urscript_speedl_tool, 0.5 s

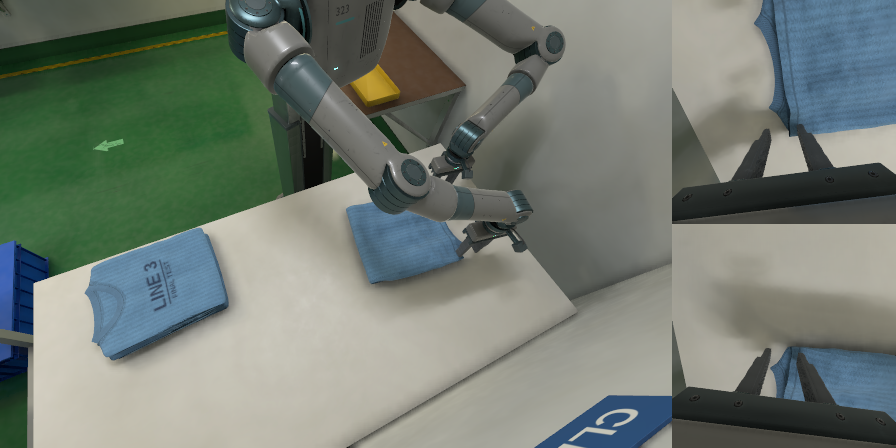R 466 874 402, 0 100 0, -96 0 -27, 48. L 401 873 634, 0 100 0, -96 0 -27, 48. Base. Camera 921, 4 87 49, 100 -5 0

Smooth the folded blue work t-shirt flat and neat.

speedl(in_tool([-0.002, 0.056, -0.001, 0.00, 0.00, 0.00]), a=5) # right
rq_move(168) # right
speedl(in_tool([0.005, 0.056, 0.000, 0.00, 0.00, 0.00]), a=5) # left
rq_move(166) # left
set_base([0.000, 0.000, 0.000])
